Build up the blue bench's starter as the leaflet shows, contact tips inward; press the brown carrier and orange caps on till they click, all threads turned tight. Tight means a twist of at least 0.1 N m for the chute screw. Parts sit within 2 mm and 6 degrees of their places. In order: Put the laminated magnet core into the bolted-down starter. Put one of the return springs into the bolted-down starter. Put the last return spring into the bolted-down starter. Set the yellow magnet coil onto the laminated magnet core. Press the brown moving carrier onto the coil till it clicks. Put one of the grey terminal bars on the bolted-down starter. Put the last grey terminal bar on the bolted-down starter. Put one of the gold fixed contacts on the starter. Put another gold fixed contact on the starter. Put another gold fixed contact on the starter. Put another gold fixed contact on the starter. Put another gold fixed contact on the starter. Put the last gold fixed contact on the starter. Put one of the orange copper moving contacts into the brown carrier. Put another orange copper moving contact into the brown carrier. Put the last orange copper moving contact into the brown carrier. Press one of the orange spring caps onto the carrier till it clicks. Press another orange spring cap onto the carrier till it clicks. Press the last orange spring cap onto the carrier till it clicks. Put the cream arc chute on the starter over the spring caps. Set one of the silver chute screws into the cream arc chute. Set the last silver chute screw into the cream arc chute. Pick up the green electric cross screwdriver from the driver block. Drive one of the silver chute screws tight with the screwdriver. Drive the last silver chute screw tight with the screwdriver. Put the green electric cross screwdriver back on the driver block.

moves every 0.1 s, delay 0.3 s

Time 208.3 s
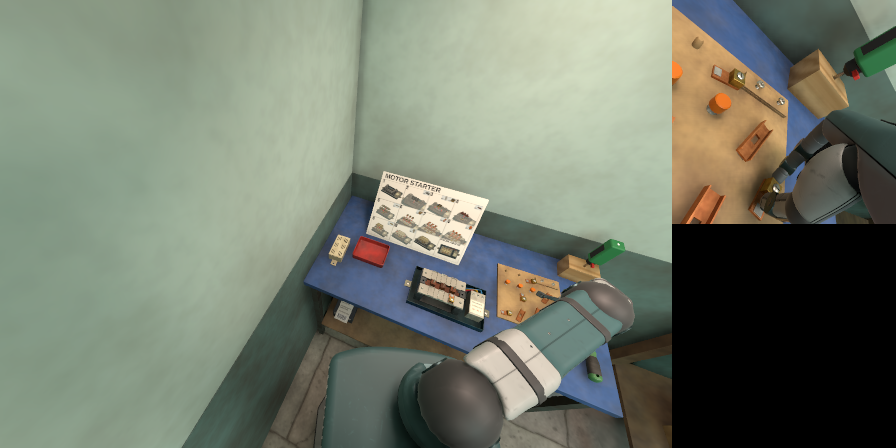C551 R706731336514598483575501566005t515531624i516558625m506544572e623617296

R500501499503506503500
R501501498506511505500
R501501499505508504500
hold
hold
R500498500500500500500t502505499i501496498m500500499
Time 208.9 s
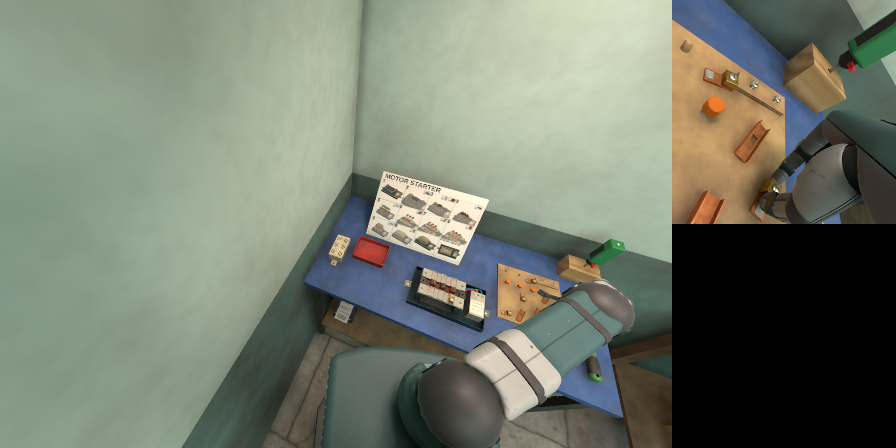C551 R706731336510599486579501562005t515531624i516558626m506543571e623617295

R500492500t502508498i501493497m500500497
R500473500t501507499i501494498
R497455502t500505499i500497499m500500497
R488453508500498500500t500504499
R477461515500496500500i501496499
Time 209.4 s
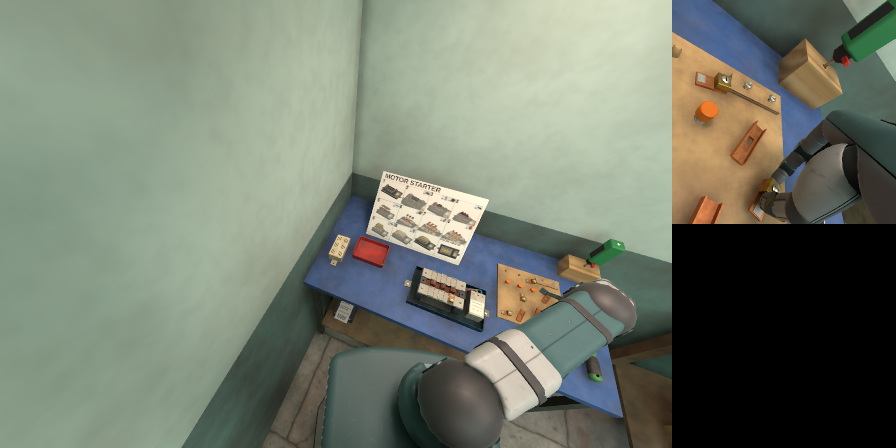C551 R706730336507599488582501558004t515532624i516558625m506544570e623616295

R466475521500495501500t500505499i501494499
R457489524500494501500t500506498i501494498m500501499
R453497525500493501500t501507498i501493497m500501498
R452499524500493501500t501508498i501493497m500501497
R451500522500493501500
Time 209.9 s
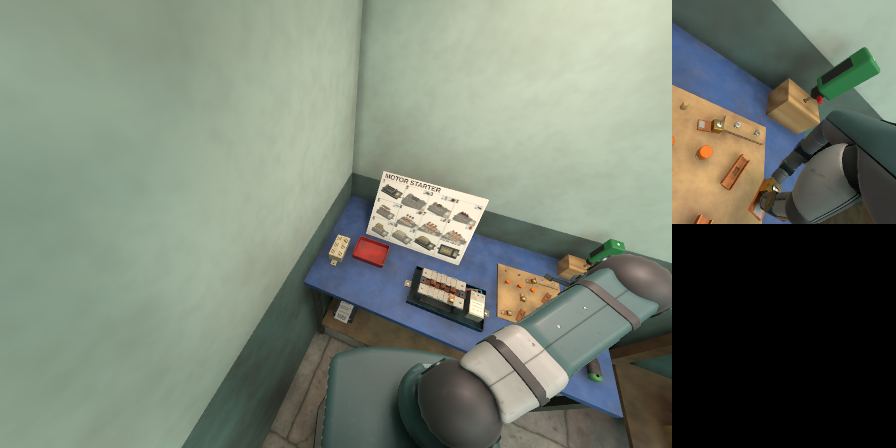C551 R699710340508599489579500561004t515532624i516558626m506544567e618593298

R450500520501493501500m500500498
R449500519501493501500
R447500517500493501500
R447500514500492501500
R447500512500492501500
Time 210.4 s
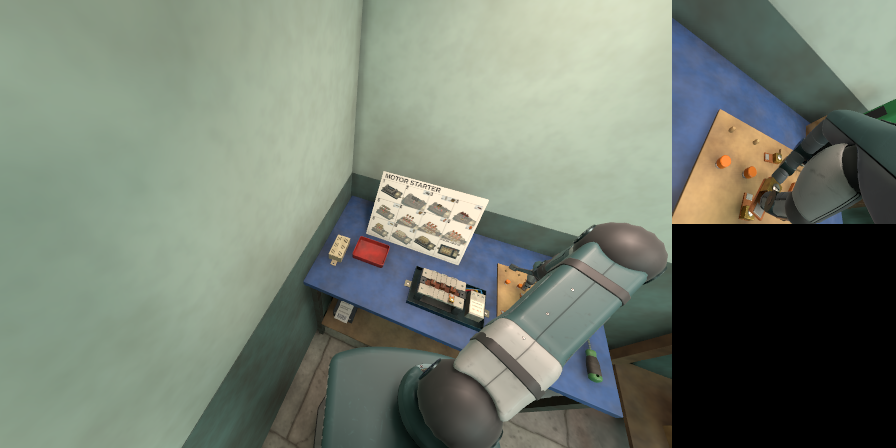C551 R671709353508599491570501571004t515532624i516558625m506545564e609583306

R446500510500493501500
R446500508500493501500
R446500505500492501500
R446501502500492501500
R449505500500493501500
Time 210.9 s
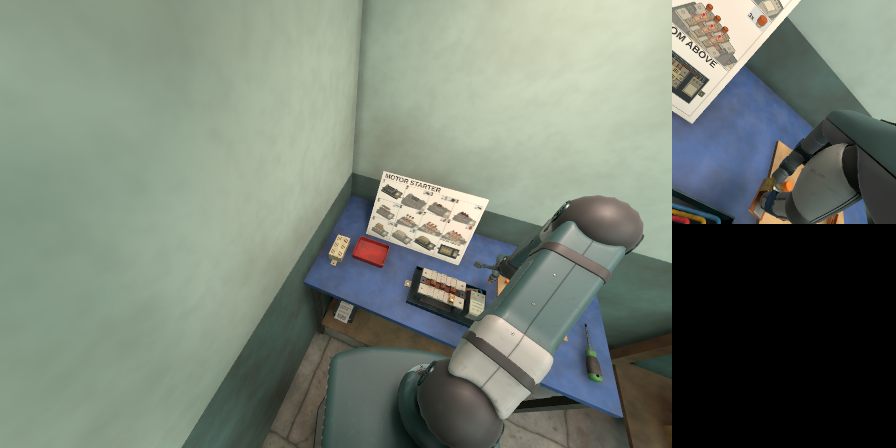C551 R642708360509599493559501581004t515532624i516558625m506545564e599575313

R455509499500493501500
R472507499t501506498i501494498m500500499
Ri501495499
R498500501t501505499i501496499m500500501
Rt500503499i500497499m500499503
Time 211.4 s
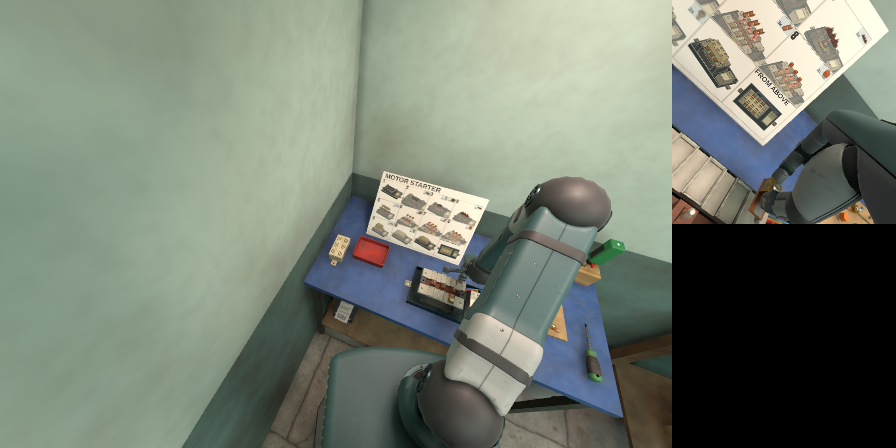C551 R615710361509599494547501588004t515532624i516558625m506545564e589572319

R499500501500500500500i500496499
Rm500500503
R500502500500499500500m500500502
R501507499500498499500
R501509499500498498500
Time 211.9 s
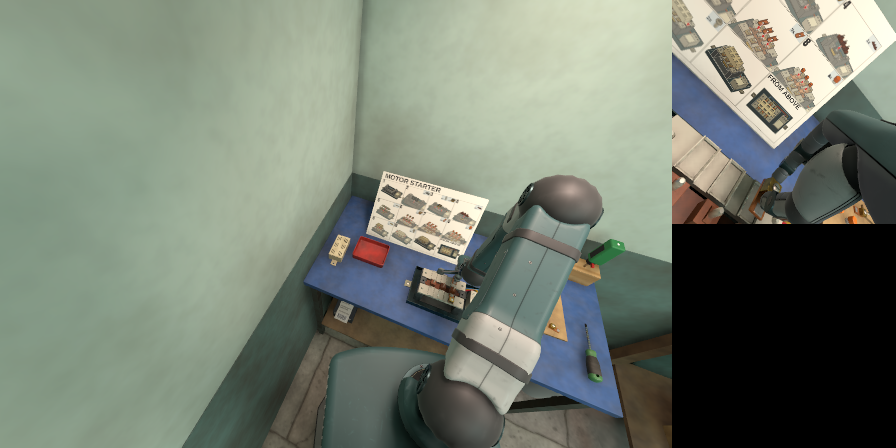C551 R613711361508600495546501589005t515532624i516559625m506544565e587572320

R500508500
R500506500
R500504500
R500503500
hold
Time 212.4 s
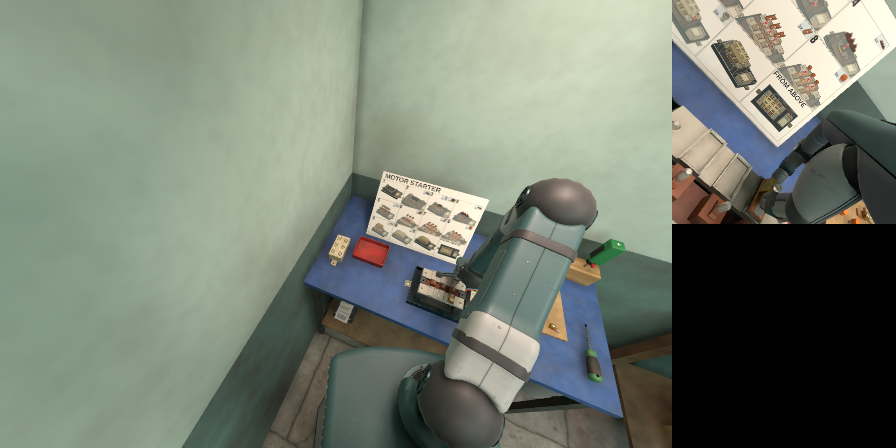C551 R613714360510599494544501590005t515532624i516558626m506544567e588575321

R500501500
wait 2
R500500500t500503500i500497499
Rt500501500i500499500
Rt500498500i500502500
Rt500497500i500503500
Rt500497500
R500500500
Rt500497500
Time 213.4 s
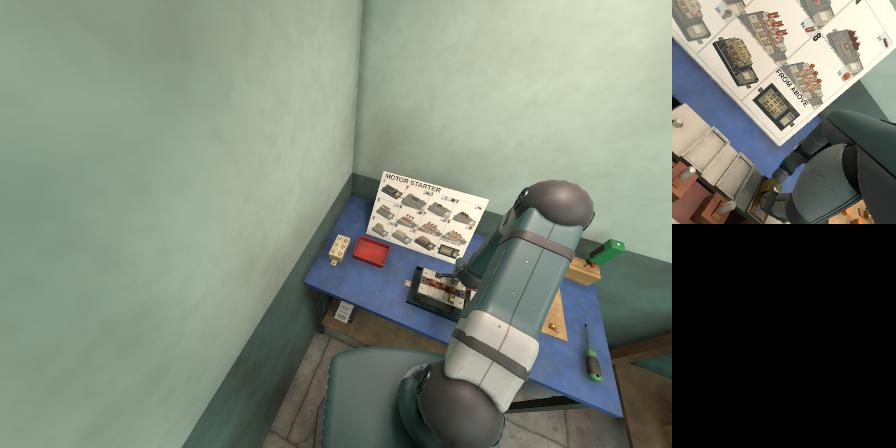C551 R613716361510599495544500590006t515531624i516559626m506544567e589576322

Rt500497500
hold
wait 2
R507482500499500499500t501497500i500503500
R516466501499499497500t501496501
R530473501499499495500t500500501i499505500m500500502
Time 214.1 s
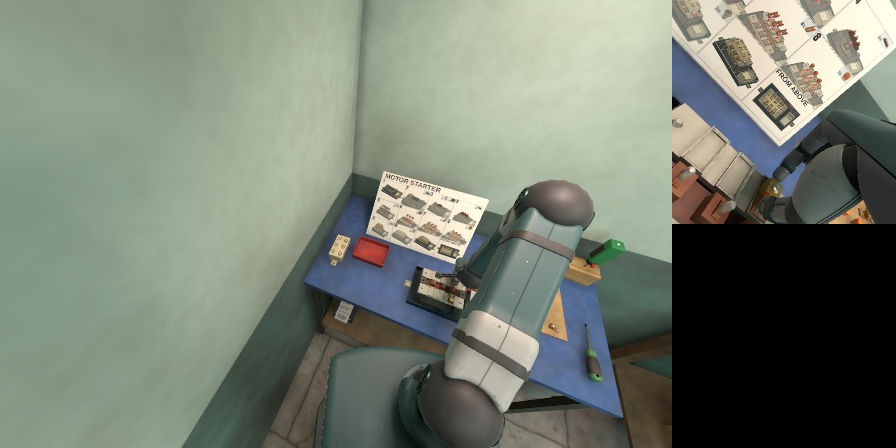C551 R613716361510599495544500590010t514528624i516561626m506544567e589576322

R542490500499499492500
R549499499499498491500m500500502
R550501497498498491500m500500502
R549500494498499491500m500500502
R549500491498499491500m500500502
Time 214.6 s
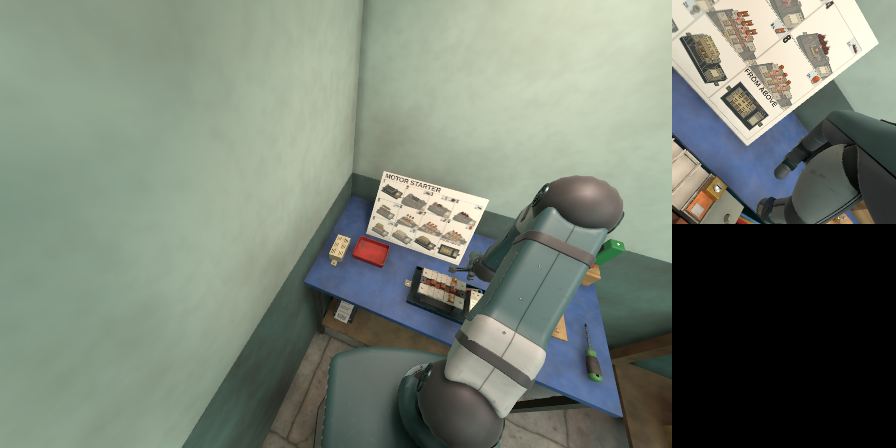C551 R625705361518598494542498591014t515526624i515565626m506544569e591570316

R549500489497499491500m500500502
R549500487497499491500m500500502
R548501486497499491500m500500502
R546505484496500492500m500500502
R542515483496500493500
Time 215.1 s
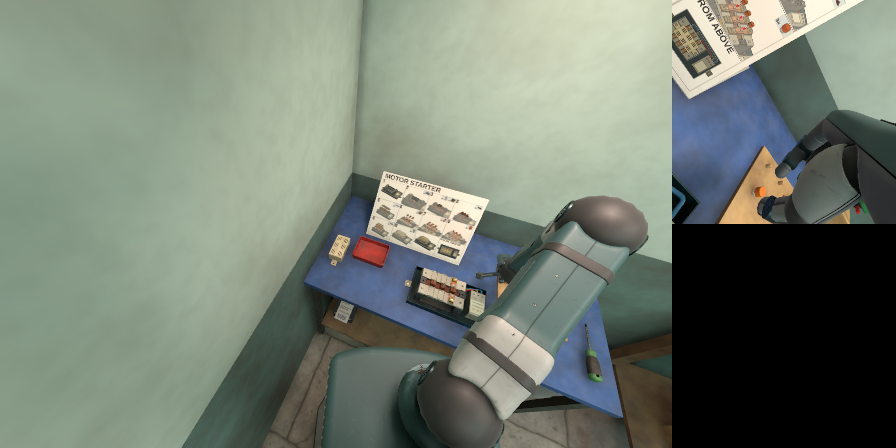C551 R652706358534594490539496592014t515527625i515567626m506544572e601576311

R536526485497500493500
R524538490498500495500
R512542494
R505528497
R501510499500500499500
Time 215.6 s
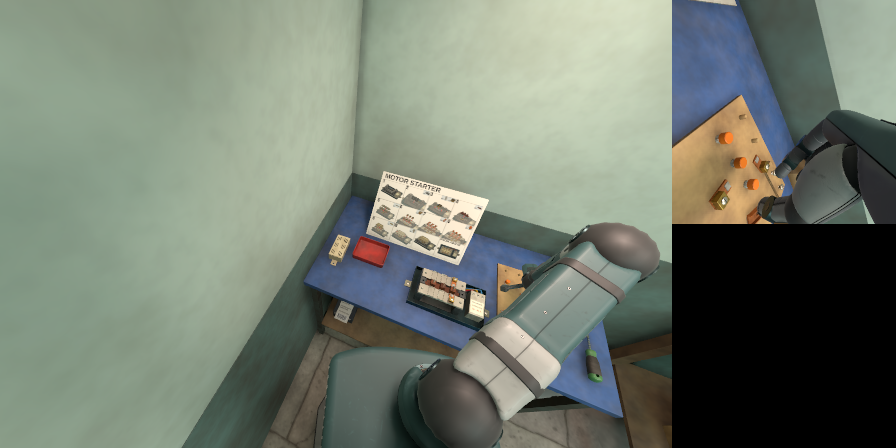C551 R676712350546587484538497592013t515527625i515567626m506544574e611587306

hold
hold
R499500500
hold
R500504500
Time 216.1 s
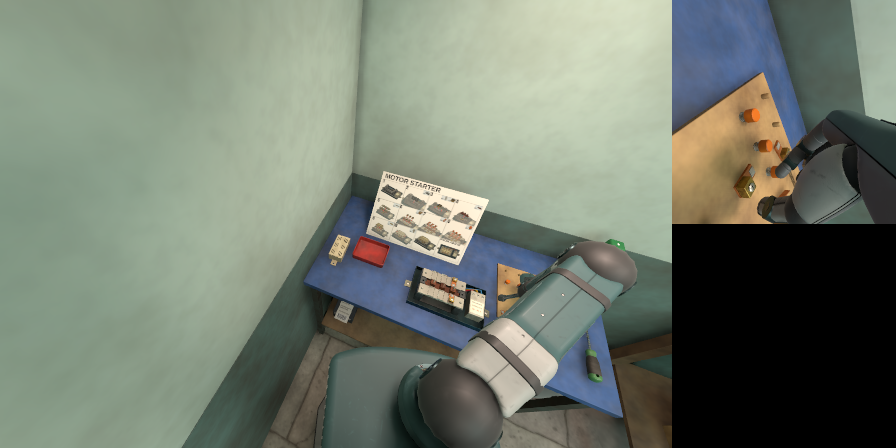C551 R680724348548586483538497592013t515527625i515567626m506544574e615598307

R501513499
R501518499500501500500
R500516500
R499511500
R499504500500500500500
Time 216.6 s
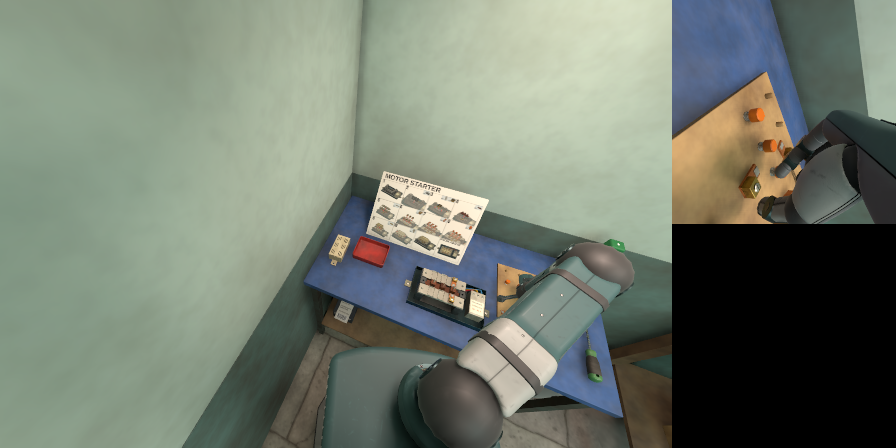C551 R680725348548586483538497592013t515527625i515567626m506544574e615601307

hold
R500501500
hold
Rt500506500i500494500
hold
Rt500506500i501493500
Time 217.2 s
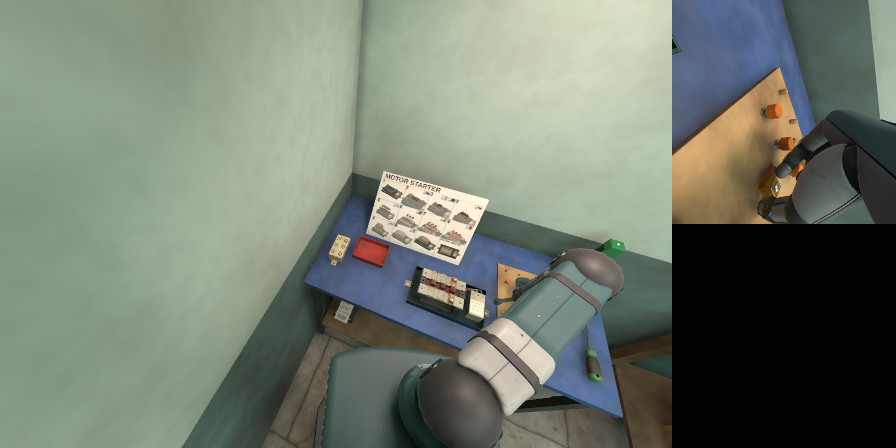C551 R680731348548586483539496592013t515527625i515566626m506544574e615605307

Rt500505500i501492500
Rt500500499i501492499
Rt500500499i501491499
Ri501492499
Rt501506499i501495498m500500499
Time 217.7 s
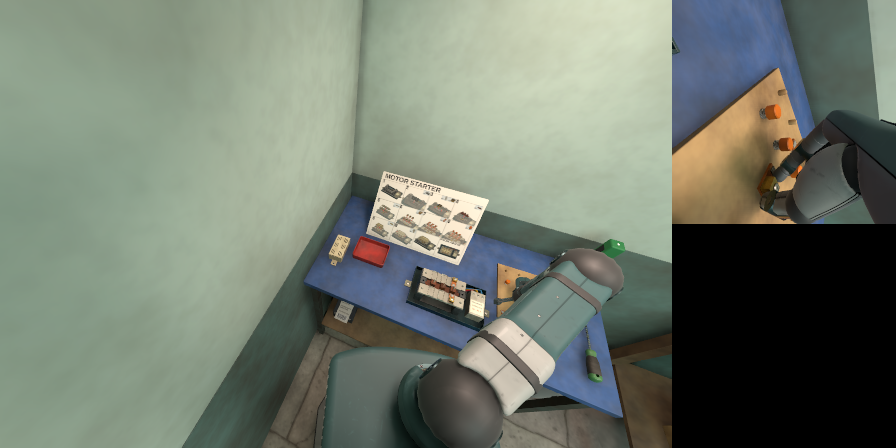C551 R680731348548586483539496592005t515532625i515561627m506544574e616605307

Rm500500498
Rt501506499m500500497
hold
hold
R501500501503505505500
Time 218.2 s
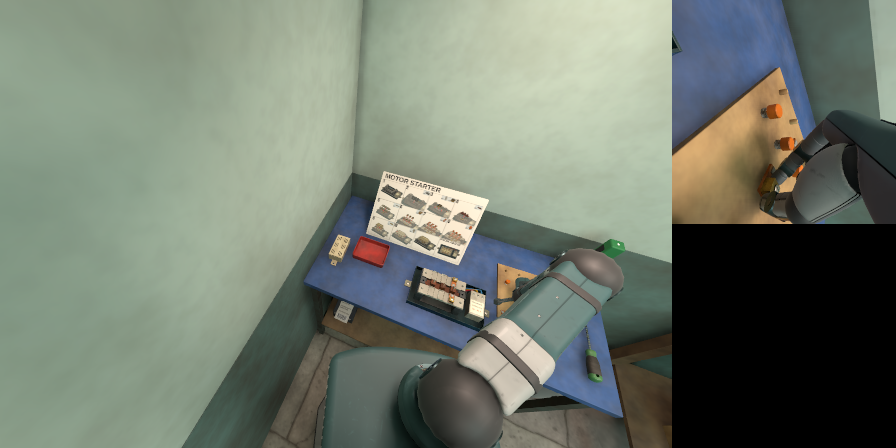C551 R680731348548586483539497592004t515531625i516558626m506544572e616605307

R502499501505510510500
R503499500506511511500
R503499500506512510500
R502499500506512510500
R502500499507513509500
R502500499507513509500
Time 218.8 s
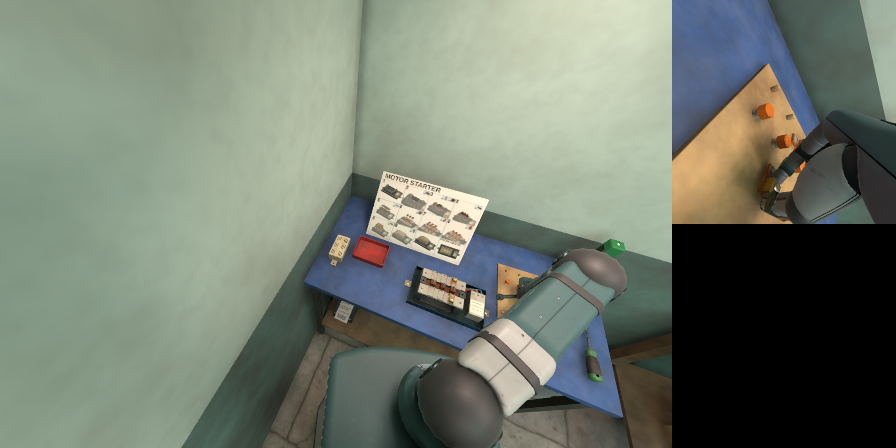C551 R680731348536592484549496587004t515531625i516558626m506544571e616604306

R502500499507513508500
R502500499507513508500
R502500499507513507500
R501500499505508504500
hold
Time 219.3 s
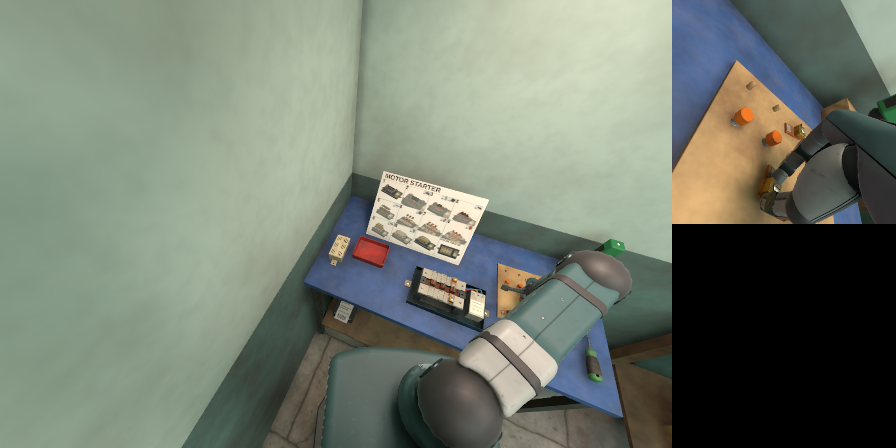C551 R681731348517598489568496574004t515531625i516558626m506544571e617604305

hold
Rt501504499i500497499m500500499
Rt500501500i500499500
R499499500t500499500i500501500m500500501
Rt500496500i500503500m500500501
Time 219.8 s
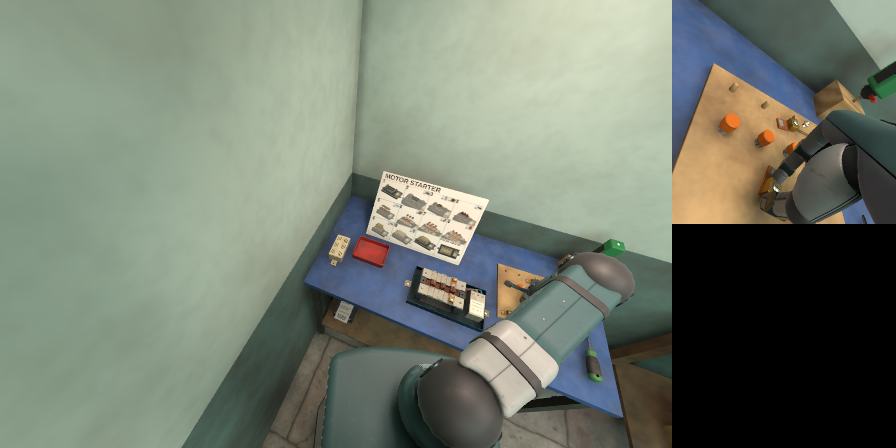C551 R681731347508600495578496562004t515531625i516558626m506544571e617604304

Rt500495500i500505500
R501500500
Rt500499500
hold
Ri499501500
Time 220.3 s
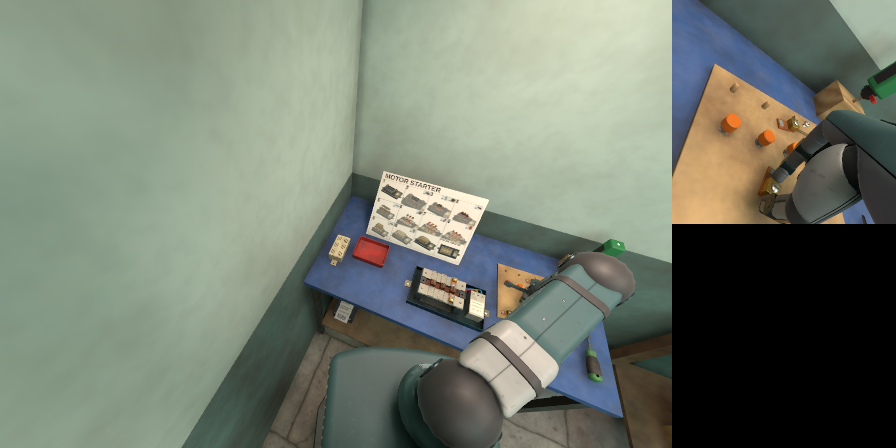C551 R681731347509600495578496563009t514528625i516560626m506544572e617604304

hold
Ri499501500
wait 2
R500499500
R500498500500499500500i500501500
R500499501498496498500t500501500i500502500
R500501502496494497500m500500501
R500502502497495498500m500500502
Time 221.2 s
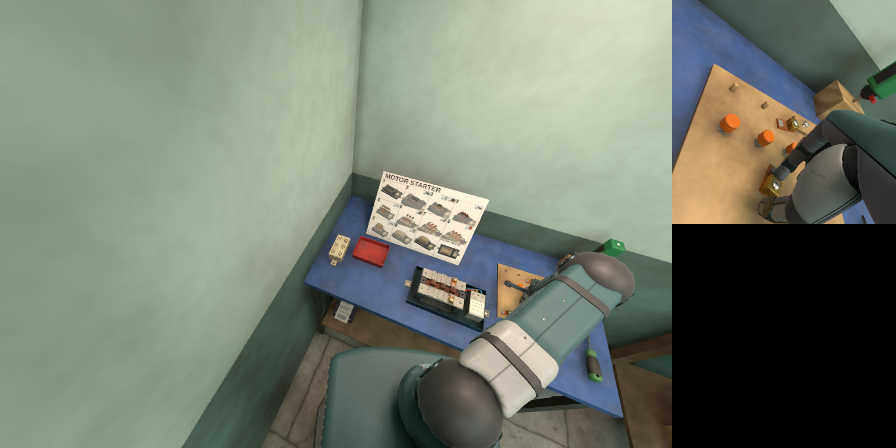C551 R681731347509600495578496563012t514527625i515563626m506544572e617604304

R500502501t501501500
hold
hold
Rt500506500i500494500m500500501
hold
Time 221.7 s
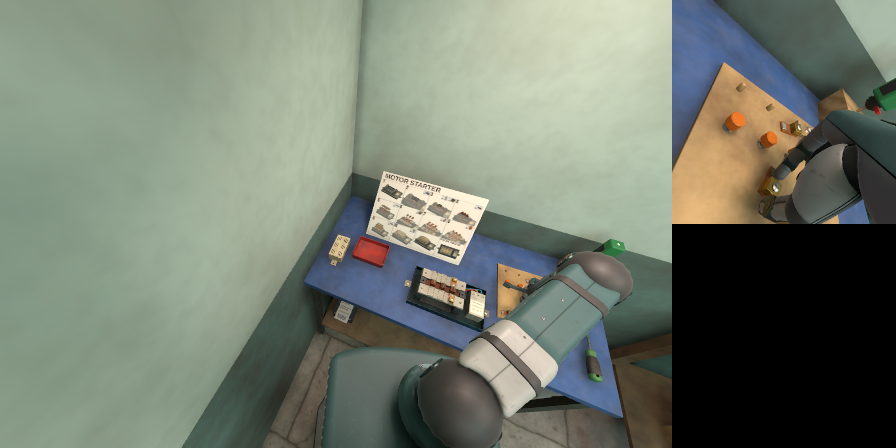C551 R681731348512599492573496568011t515528625i515564626m507544573e617604305

Rt500506500i501493500
Rt500501499i501492499
Rt500502499i501495499
Rt500506498i501494498m500500499
Rt501512497i501492497m500500497
hold
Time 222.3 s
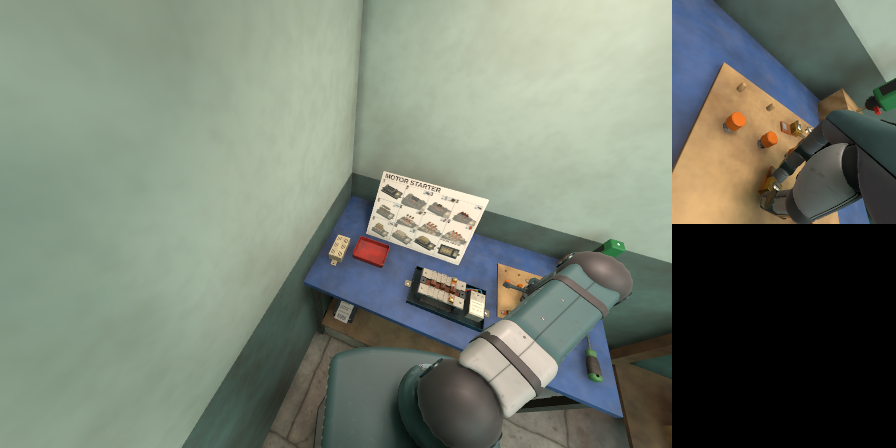C551 R681731348512599492573496568004t515533625i516559626m507544574e617604305

Rt501510497m500500497
Rm500500497
Rt501509498m500500497
hold
Rm500500497
R500498500
R500494500
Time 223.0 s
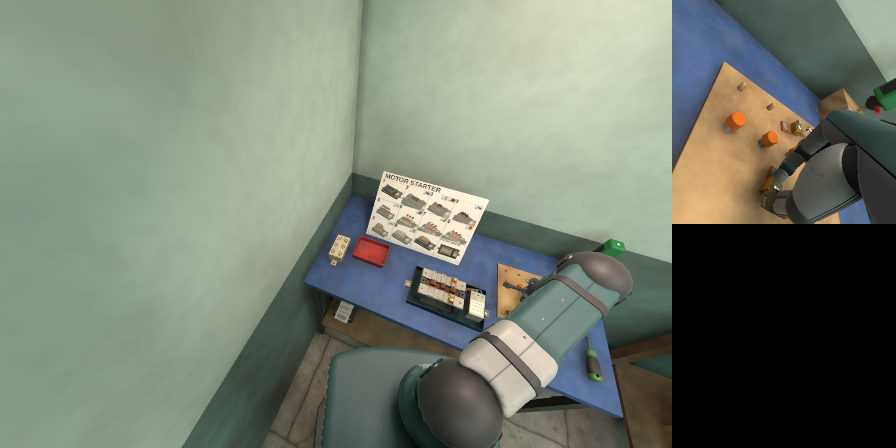C551 R681731348512599492573497568003t515533624i516558626m507544569e617604305

R500481500m500500497
R500461500
R498448500
R494445501m500501498
R484451504500498501500
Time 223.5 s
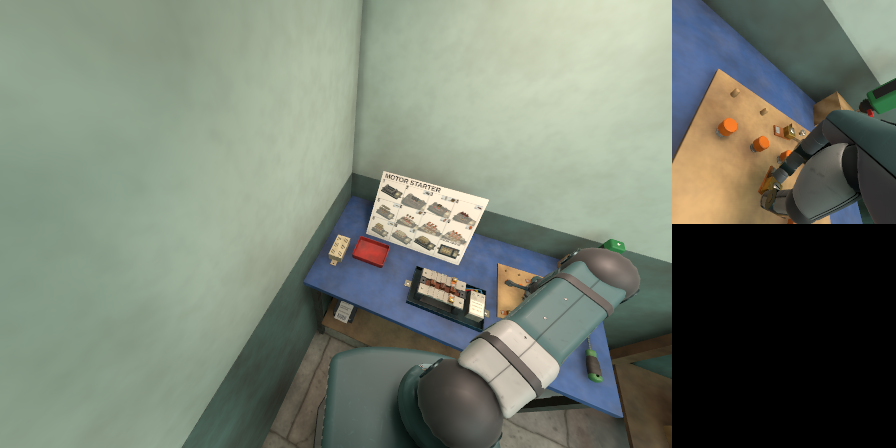C551 R681725348512599492573497568003t515533625i516559626m507544565e616601304

R470461508500496501500
R457474509500495501500
R449486509500494501500
R445495508500493501500
R444500507500493501500
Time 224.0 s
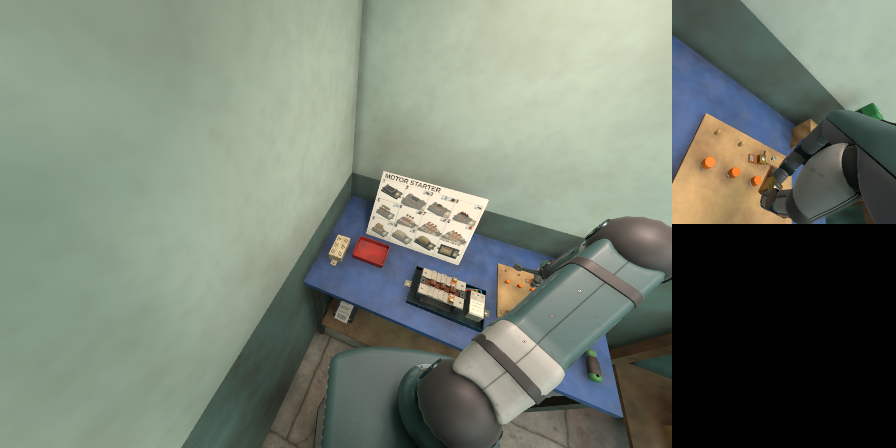C551 R671700350512599493571496571004t515533625i516559626m507545563e608577303

R444501504500493501500
R444500502501493501500
R443500499501493501500
R443501496500493501500
R444500493500493501500
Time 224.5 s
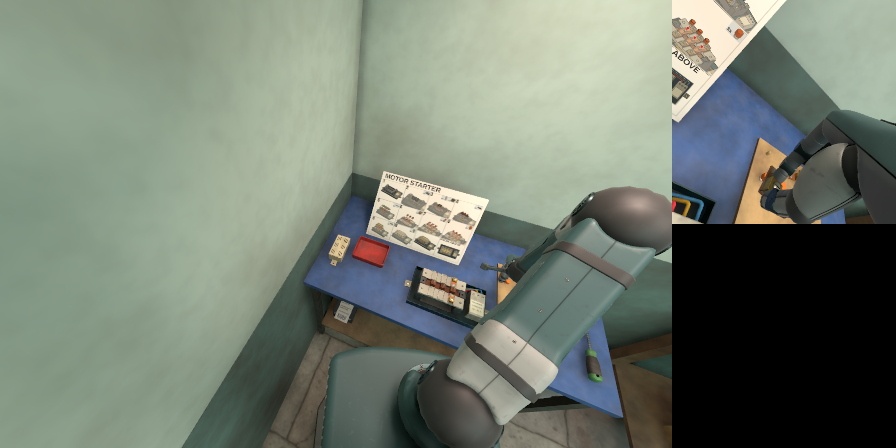C551 R642697353512599495561496579004t515533625i516559626m507545563e597565306

R444500491500493502500
R446503488500493502500
R448508486500492501500
R457520487500494501500
R472537491500496501500
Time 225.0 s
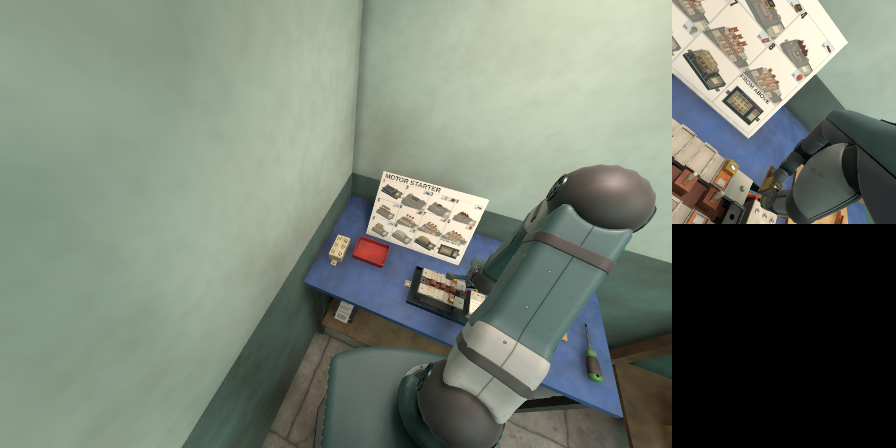C551 R615697350512599498551496586004t515533625i516559626m507545563e586559310

R485537495
R493519499
hold
R499499500500500500500
hold
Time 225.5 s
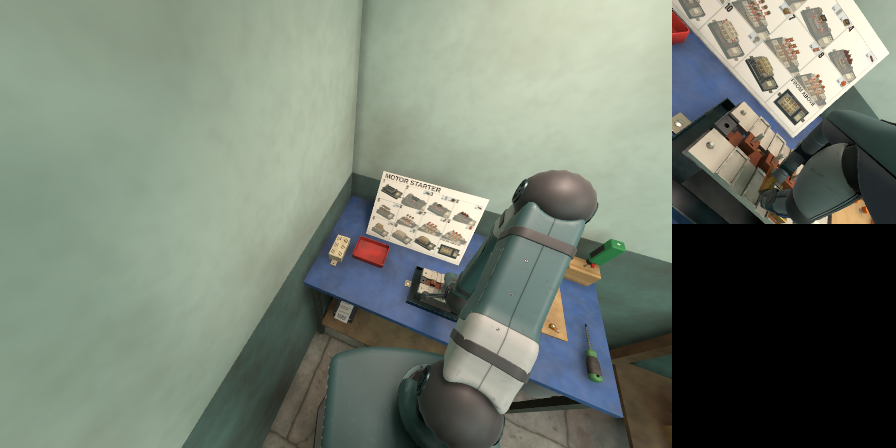C551 R595711343510599499542497591004t515533625i516559626m507545563e584570320

hold
R500505500
R500509499
R501509500501500499500
R501506501
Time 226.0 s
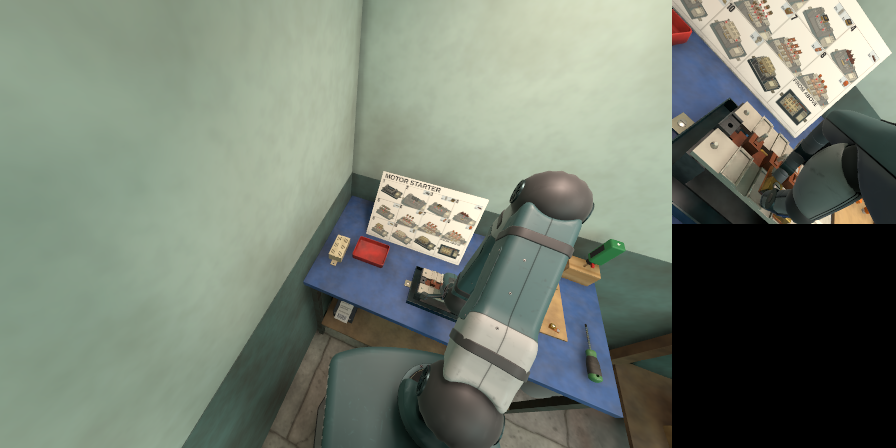C551 R595711344510599499542496591004t515533625i516559626m507545563e584571321

R500505500500500500500
R500504500
R500503500
hold
hold
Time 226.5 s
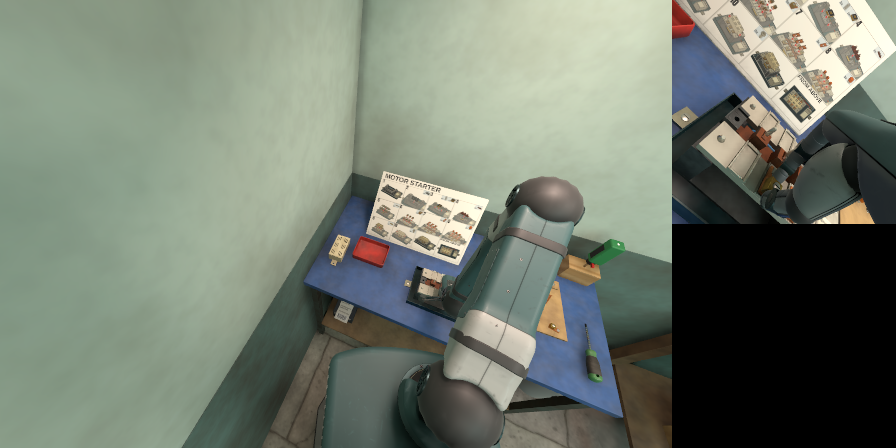C551 R596715344511599500542496591004t515533625i516559626m507545563e586576324

R500500500t501505499i501496499
Rt500499500i500499500
R500500500t500498500i500502500
Rt500496500i499504500
Rt500496500i499505500
Rt500497500
hold
Ri499504500
hold
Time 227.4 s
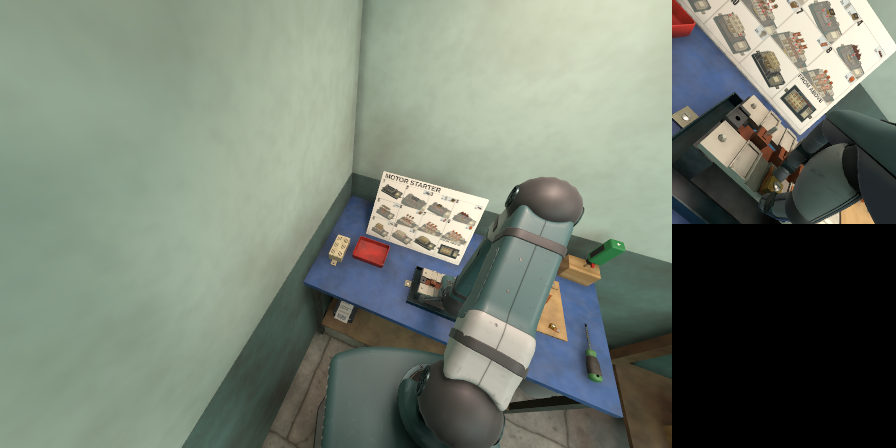C551 R596716344511599500542496591009t515530625i515561626m507545563e586576324

Ri499504500
Ri499504500
hold
Ri500502500
R500499500t500497500i500505500m500500502
R505485500501503501500t500498500m500501504
R513468501502506502500i500501500m500498507
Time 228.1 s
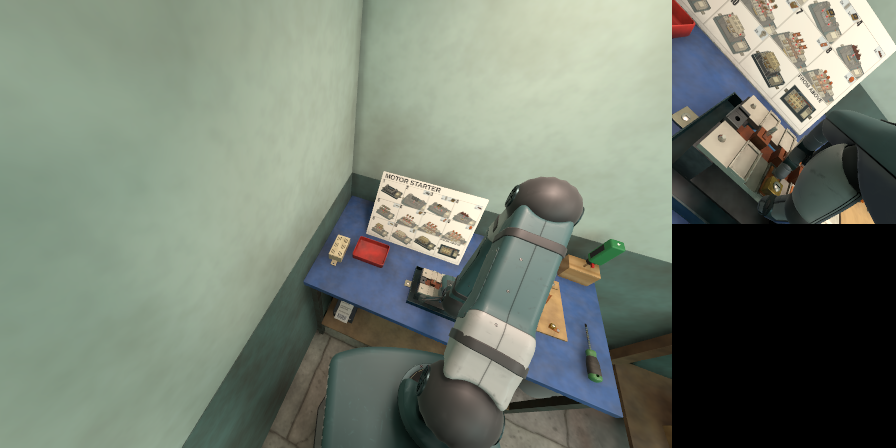C551 R596716344511599500542496591013t515528625i515566625m507545563e586576324

R522472502504511503500i500498500m499498508
R530488503506515504500m500497505
R535498503507517504500i500498500m500499503
R536500501507517504500m500500502
R537499498507517504500
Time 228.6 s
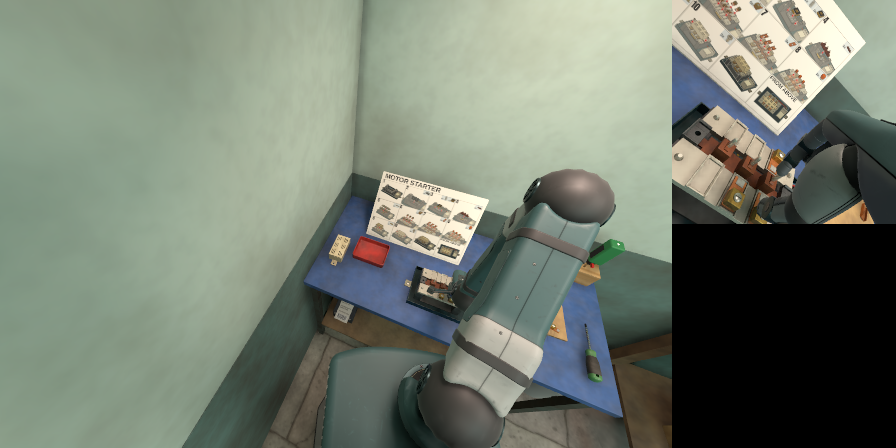C551 R603706345507600503553493584015t515526625i515569625m506543571e586567318

R537500496508517504500
R538501495508517504500m500501501
R539500494508516503500
R539500492508516503500
R539500490509517503500
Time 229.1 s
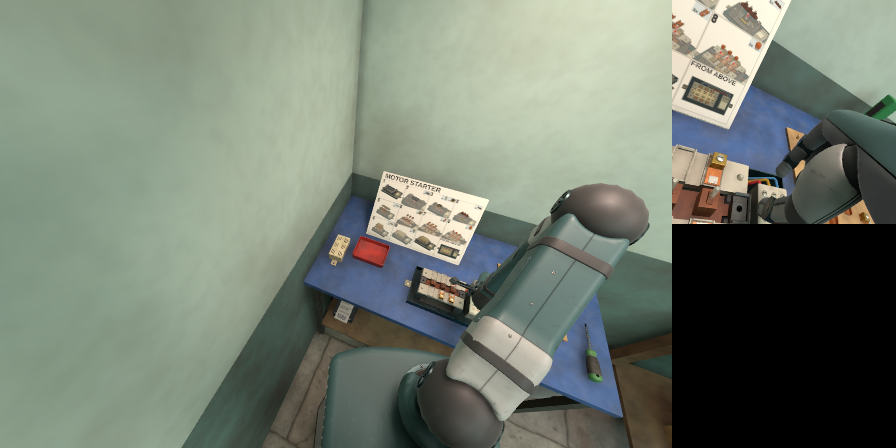C551 R622706345502599516578489561014t515526625i515568625m506543573e595569312

R539500489509517503500
R540500487509516503500
R540500485509516502500
R539501484509516502500
R539501482509516502500
